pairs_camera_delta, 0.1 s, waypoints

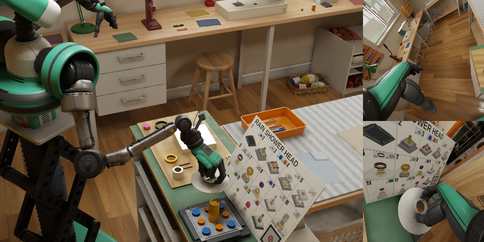R 100 191 1598, -2 83 56, 87 29 -40, 41, tips 15 18 124, 24 74 125, 6 74 125, -10 43 56, -22 42 51. L -327 -391 2000, 0 83 55, -61 44 -66, 96, tips 15 12 123, 21 -106 124, 4 -106 125, -13 -107 122, -28 -104 102. Base. Camera 1189, 0 -83 -56

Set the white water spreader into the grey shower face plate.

R: position x=+10 y=+39 z=-61 rotation rx=-0.2 ry=+2.2 rz=+0.8 grip=-14 thumb thumb_x=+1 thumb_y=+12 thumb_z=-2 index index_x=-1 index_y=-5 index_z=-1 middle middle_x=+0 middle_y=-6 middle_z=-1 ring ring_x=+0 ring_y=-1 ring_z=+0 little little_x=+0 little_y=+0 little_z=+0 | L: position x=+0 y=+0 z=+0 rotation rx=+0.0 ry=+0.0 rz=-0.1 | base forward=+0 left=+0 turn_left=+0.0
